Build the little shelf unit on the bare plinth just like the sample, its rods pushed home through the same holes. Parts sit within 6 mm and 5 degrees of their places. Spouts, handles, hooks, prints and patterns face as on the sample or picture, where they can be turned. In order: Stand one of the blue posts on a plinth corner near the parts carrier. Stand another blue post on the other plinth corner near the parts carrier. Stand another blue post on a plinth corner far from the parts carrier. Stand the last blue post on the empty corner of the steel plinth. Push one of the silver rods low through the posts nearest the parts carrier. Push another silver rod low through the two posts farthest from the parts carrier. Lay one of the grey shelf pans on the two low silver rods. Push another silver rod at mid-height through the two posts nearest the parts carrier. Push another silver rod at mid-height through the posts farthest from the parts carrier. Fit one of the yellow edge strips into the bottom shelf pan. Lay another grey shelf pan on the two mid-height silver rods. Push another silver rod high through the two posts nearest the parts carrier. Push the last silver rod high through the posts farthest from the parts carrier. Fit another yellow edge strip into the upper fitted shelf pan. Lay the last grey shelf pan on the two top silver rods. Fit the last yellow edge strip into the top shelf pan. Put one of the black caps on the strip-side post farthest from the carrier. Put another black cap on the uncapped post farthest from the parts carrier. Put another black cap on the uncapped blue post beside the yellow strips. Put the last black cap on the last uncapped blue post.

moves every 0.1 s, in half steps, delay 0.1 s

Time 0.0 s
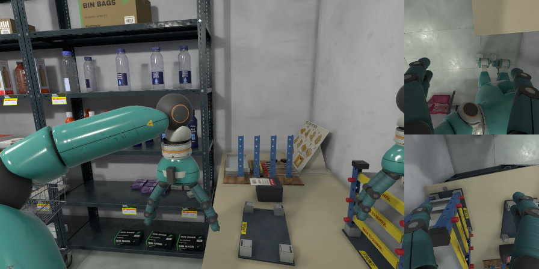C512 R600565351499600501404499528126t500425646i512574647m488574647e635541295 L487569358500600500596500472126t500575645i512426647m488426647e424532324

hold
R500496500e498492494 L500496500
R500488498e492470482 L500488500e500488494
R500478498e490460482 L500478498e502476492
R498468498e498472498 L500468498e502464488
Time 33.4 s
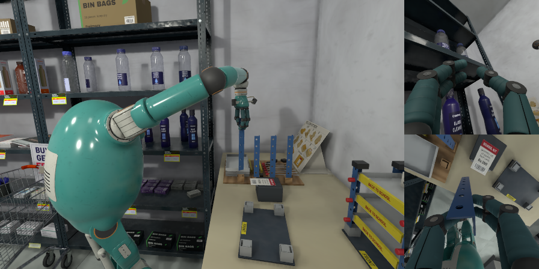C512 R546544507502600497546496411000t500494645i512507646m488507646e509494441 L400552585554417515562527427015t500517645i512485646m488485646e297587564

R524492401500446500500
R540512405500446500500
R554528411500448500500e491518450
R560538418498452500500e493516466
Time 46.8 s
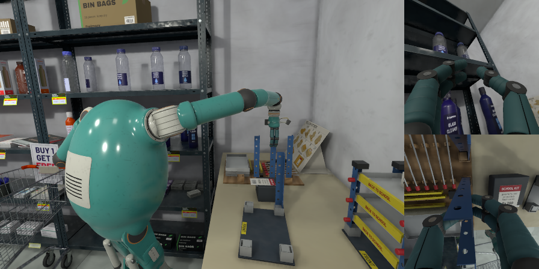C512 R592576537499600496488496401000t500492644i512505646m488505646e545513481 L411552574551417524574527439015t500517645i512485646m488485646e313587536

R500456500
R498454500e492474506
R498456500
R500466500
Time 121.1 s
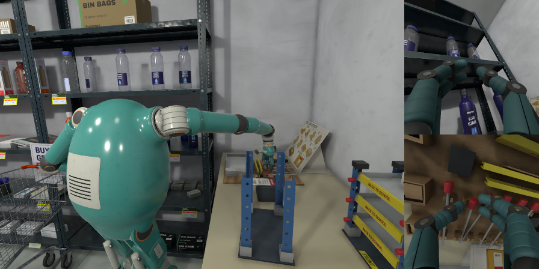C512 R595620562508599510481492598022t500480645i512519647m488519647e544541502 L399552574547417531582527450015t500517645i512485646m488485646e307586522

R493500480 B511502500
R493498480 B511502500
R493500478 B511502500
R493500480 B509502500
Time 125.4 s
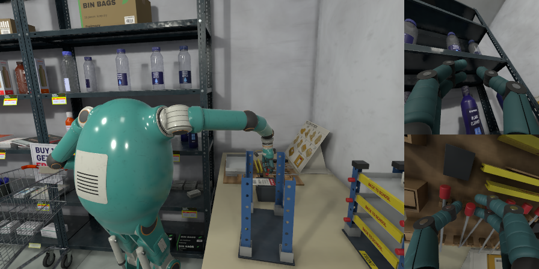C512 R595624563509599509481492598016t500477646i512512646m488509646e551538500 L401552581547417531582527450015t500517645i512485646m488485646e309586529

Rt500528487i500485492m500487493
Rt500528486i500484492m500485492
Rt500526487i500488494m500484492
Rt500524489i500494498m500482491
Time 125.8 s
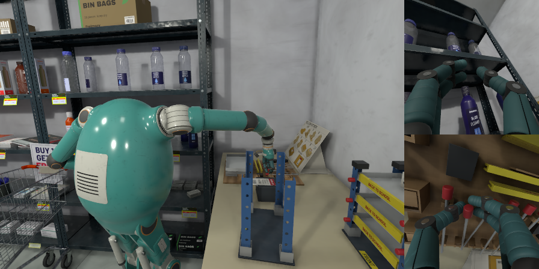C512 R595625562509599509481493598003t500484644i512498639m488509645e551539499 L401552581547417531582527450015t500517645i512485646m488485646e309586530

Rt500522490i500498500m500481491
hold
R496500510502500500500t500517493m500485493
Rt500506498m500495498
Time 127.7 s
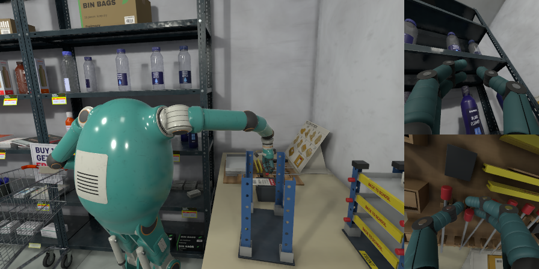C512 R595624563509599509481492598008t500480644i512499639m488511644e551539499 L401552581547417531582527450015t500517645i512485646m488485646e309586529

R498464506502498506500
R500462500502498506500i500502501m500501500
R500466500502498506500t500500501i500512505
R500470500500498504500i500516506
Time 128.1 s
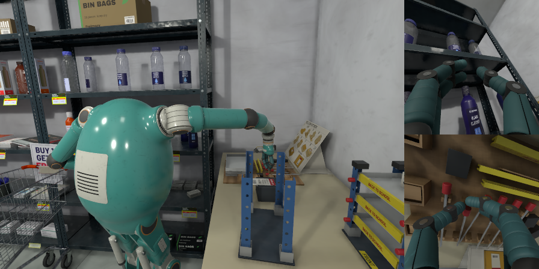C512 R595617564505599511480490597011t500481644i512499639m488519647e552535498 L401552582547417531582527450015t500517645i512485646m488485646e309586529

R500482500i500516506
Rt500499501i500511504
Rm500501500
Ri500504501
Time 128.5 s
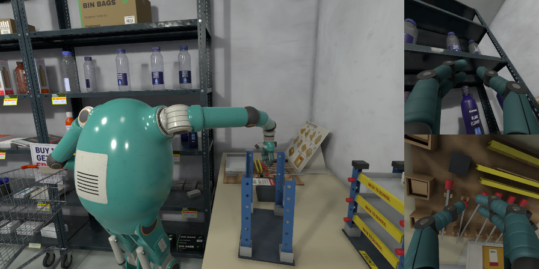C512 R595613564503599511479490597019t500480645i512516646m488518647e552533498 L401552582547417531582527450015t500517645i512485646m488485646e309586529

R498502500502502502500t500499500i500501500m500499500
R498504502508510502500t500503499i500498499m500497499
R498506504516520500500t500502500i500499500m500499500
R496506508522528497500t500504499i500497499m500497499
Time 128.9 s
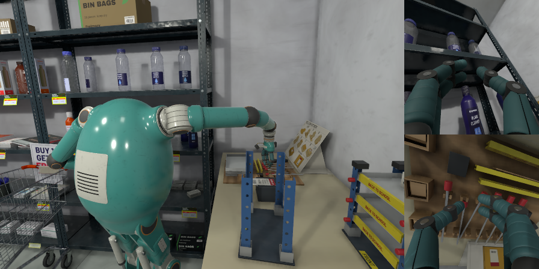C512 R594614564503599515485486598019t500481645i512517646m488517646e554533494 L401552582547417531582527450015t500517645i512485646m488485646e309586529

R494508510528534497500t500508497i500494498m500494498e515482454
R492510510530536497500t500499501i500501501m500501501
R492508508528536495500i500502501m500502501
R494506508524530495500
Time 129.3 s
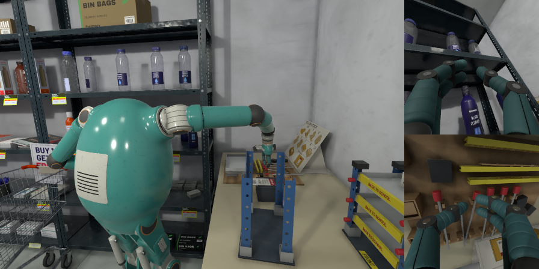C512 R593616567511594533508466594013t500485644i512515646m488515646e557530485 L401552582547417531582527450015t500517645i512485646m488485646e309586530

R496506506520524497500t500498501
R498504502
hold
hold
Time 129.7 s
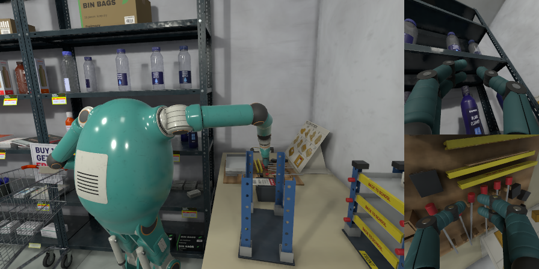C512 R592616568518590541521456587018t500482646i512517646m488517647e557529482 L401552582547417531582527450015t500517645i512485646m488485646e309586530

R504512506500502500500
R506522512
R506528512
R506524512500500498500
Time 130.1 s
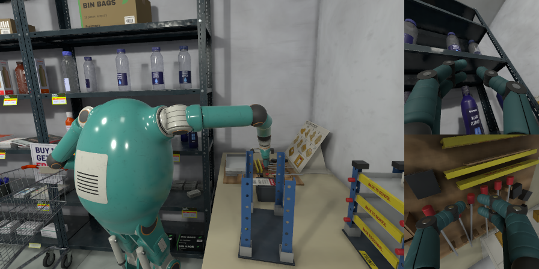C512 R593619569518590541521456587018t500482646i512517646m488517647e556532485 L401552582547417531582527450015t500517645i512485646m488485646e309586529

R506522510
R504520508
hold
hold
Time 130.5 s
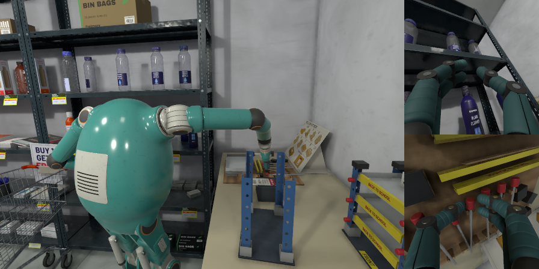C512 R594624571519589540521456587018t500482646i512517646m488517647e556535488 L401552582547417531582527450015t500517645i512485646m488485646e309586529

R502500500
hold
hold
Rt500505500i500497500m500496500
Ri500496500m500495500
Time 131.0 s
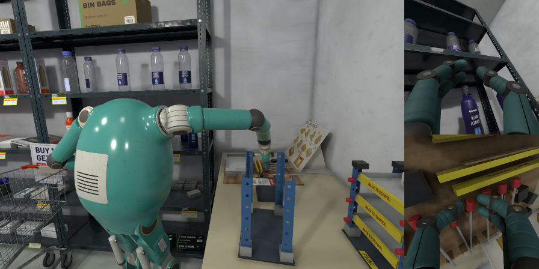C512 R594624572519589541521456587018t500482646i512517646m488517647e556536488 L401552582547417531582527450015t500517645i512485646m488485646e309586529

Rt500506500i500496500m500495500
Rt500500499i500496500m500495500
Ri500496500m500495500
Rt500507498i500497499m500497499
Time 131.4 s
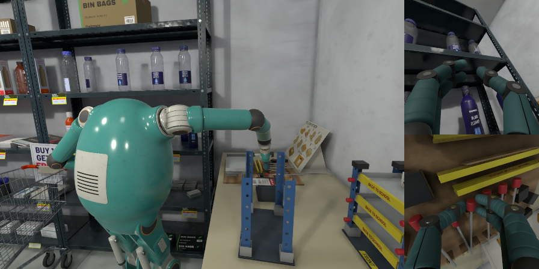C512 R594624571519589540521456587011t500485646i512514647m488513647e556536488 L401552582547417531582527450015t500517645i512485646m488485646e309586529

Rt500518493i500491496m500490495
Rt500527487i500484493m500484492
Rt500528485i500481491m500481490
Ri500478489
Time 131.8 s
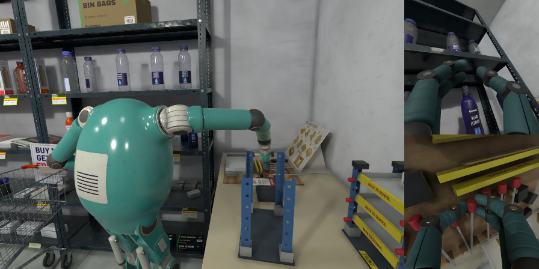C512 R594624572519589541521456587006t500489645i512513646m488510646e556535488 L401552582547417531582527450015t500517645i512485646m488485646e309586529

Rt500523487i500477489m500482491
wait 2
Rt500512494i500488495m500491496
Rt500501500i500499500m500499500
Rt500499500i500501500m500501500
Rt500498500i500503500m500503500
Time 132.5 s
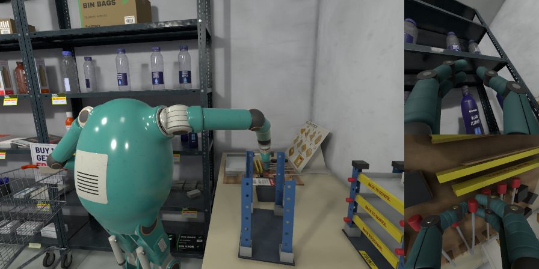C512 R594624572519589541521456587007t500488645i512514647m488511646e556536488 L401552582547417531582527450015t500517645i512485646m488485646e309586529

Rt500497500i500503500m500503500
hold
Rt500498500i500501500m500502500
hold
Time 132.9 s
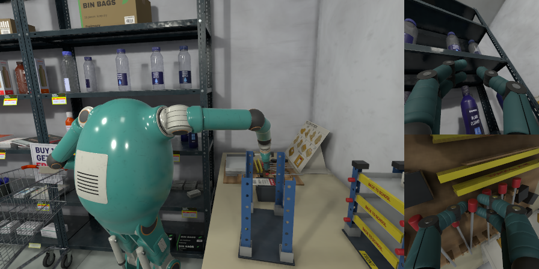C512 R594624571519589540521456587013t500485645i512517647m488513646e556536488 L401552582547417531582527450015t500517645i512485646m488485646e309586529

Ri500499500
hold
hold
hold
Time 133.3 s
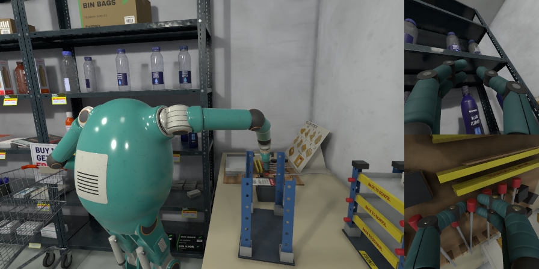C512 R594624571519589541521456587014t500484645i512517647m488514646e556536488 L401552582547417531582527450015t500517645i512485646m488485646e309586529

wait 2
R498494498
R496486492
R496476488
R494472486500498500500
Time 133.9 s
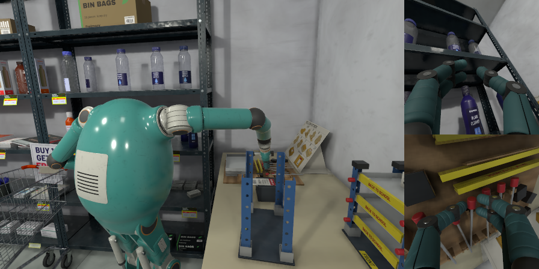C512 R594621570519589541521456587014t500484645i512517647m488514646e556533486 L401552582547417531582527450015t500517645i512485646m488485646e309586529

R494474486t500499500m500501500
R494476488t500498501i500501500m500502501
R496482492
Rm500502501
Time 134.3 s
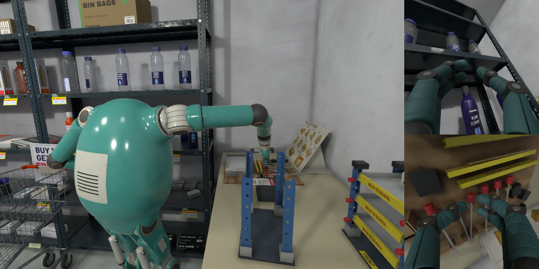C512 R593616568519589541520456587016t500483645i512517647m488516646e557529482 L401552582547417531582527450015t500517645i512485646m488485646e309586529

Rt500499500
hold
Rm500501500
R502508502e498500510
R504520506498500502500
R506526510
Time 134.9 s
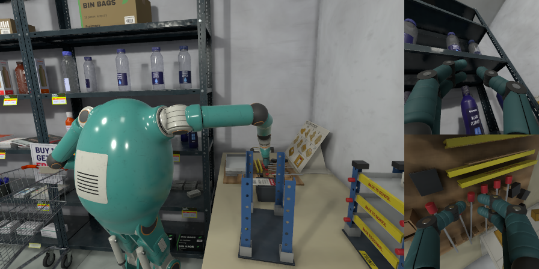C512 R593617568519589541520456587018t500482646i512517647m488517647e557530483 L401552582547417531582527450015t500517645i512485646m488485646e309586529

R506530510
R506524510
R504520510
R504516508
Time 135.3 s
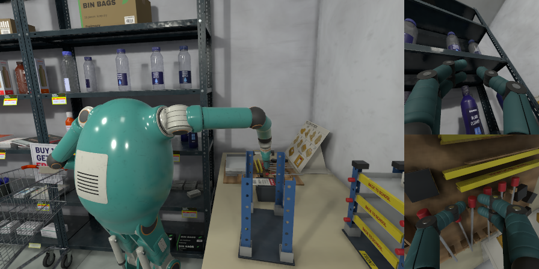C512 R594623570518590540521457588018t500482646i512517647m488517647e556535487 L401552582547417531582527450015t500517645i512485646m488485646e309586529

hold
hold
hold
hold
Rt500504500i500495500m500495500
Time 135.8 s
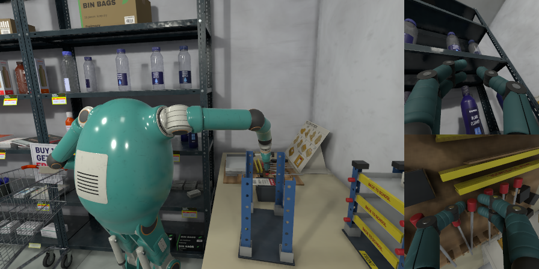C512 R594624571518590540521457588018t500482646i512517647m488517647e556536488 L401552582547417531582527450015t500517645i512485646m488485646e309586529

Rt500505500
Rt500505500i500494500m500495500
Ri500494500m500499500
Rt500509496i500492497m500492497
Rt500519490i500485493m500484493
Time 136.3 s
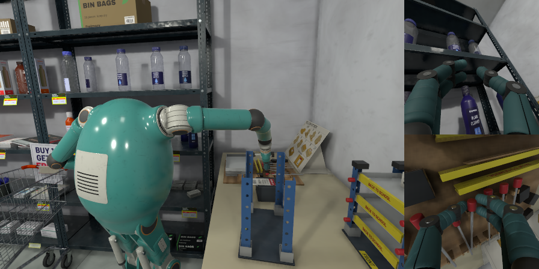C512 R594624571518590540521457588011t500486646i512514648m488514647e556536488 L401552582547417531582527450015t500517645i512485646m488485646e309586529

Rt500526485i500479489m500478490
Ri500478489
Rt500522488i500476488
hold
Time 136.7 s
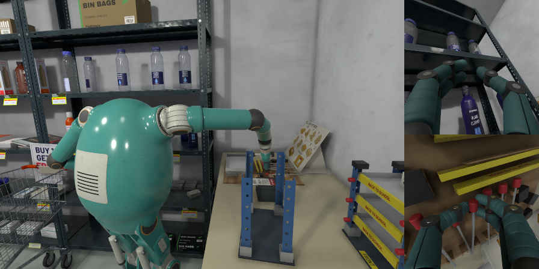C512 R595624571518590540521457588005t500490643i512514647m488511646e555536488 L401552582547417531582527450015t500517645i512485646m488485646e309586529

hold
R500492496i500476488
R500478496
R500466500
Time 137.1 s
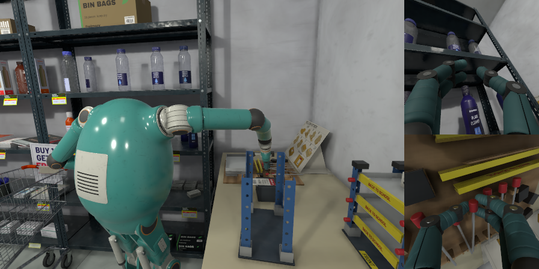C512 R594622570518590540521457588005t500490644i512513647m488510646e556534487 L401552582547417531582527450015t500517645i512485646m488485646e309586529

R500460502
R498466502
R500474500
R500486502
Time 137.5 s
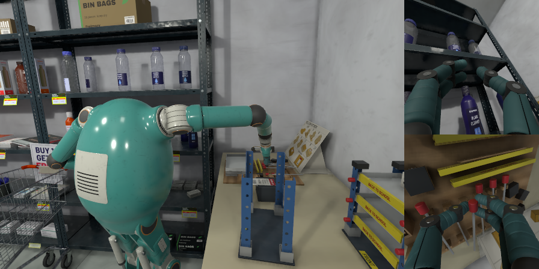C512 R594615571518590540521457588005t500490644i512513646m488510646e556530485 L401552582547417531582527450015t500517645i512485646m488485646e309586529

R500494500
hold
hold
R484492500500498500500
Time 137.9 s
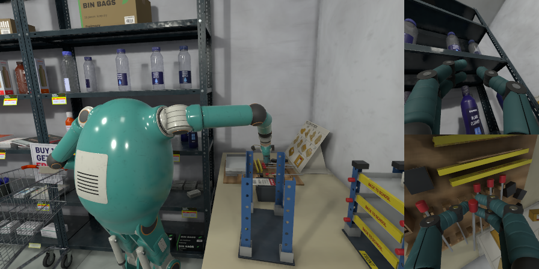C512 R594614571518590540521457588005t500490644i512513646m488510646e556530485 L401552582547417531582527450015t500517645i512485646m488485646e309586529

R466482499502494500500
R442470499502490498500e503460476
R422462498502486498500e501454474
R410454500502484500500e499456470
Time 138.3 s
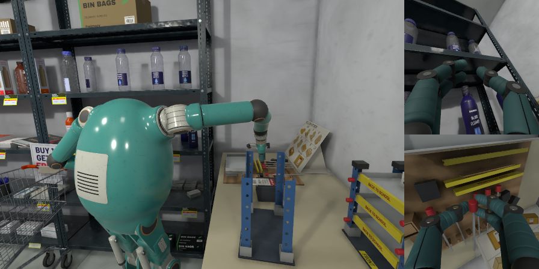C512 R583609570516589542514456588005t500490644i512513646m488510646e557523480 L401552582547417531582527450015t500517645i512485646m488485646e309586529

R408450500502484500500
R404456498502484500500
R404452498502482500500
R406450500502482500500
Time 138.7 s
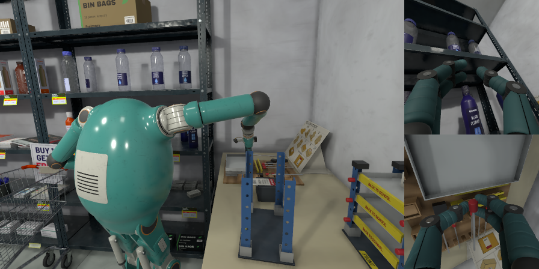C512 R562598570511588546503454589005t500490644i512513646m488510646e557515474 L401552582547417531582527450015t500517645i512485646m488485646e309586529

R406452500502484500500
R406452500502484500500t500521489i500476488
R404452498502482500500e494474500
R406452500502482500500
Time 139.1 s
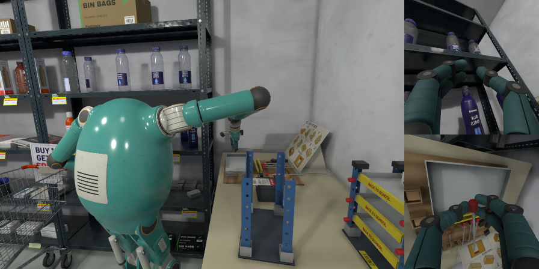C512 R541587569506587549491452587005t500490644i512513646m488510646e556510472 L401552582547417531582527450015t500517645i512485646m488485646e309586529

R408452500502484500500
R406452500502484500500
R406452500504484500500
R404452500504482500500
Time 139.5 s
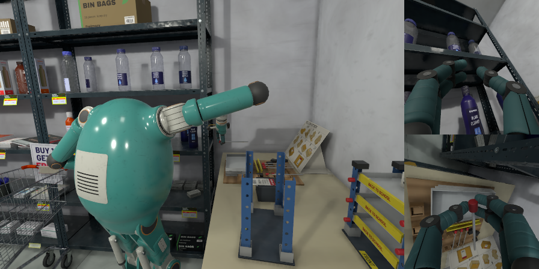C512 R521576569500586551481450584005t500489644i512513646m488510646e555506475 L401552582547417531582527450015t500517645i512485646m488485646e309586529

R406452498502482500500e489472528
R406450500502484500500
R406452500502484500500
R406452500502484500500
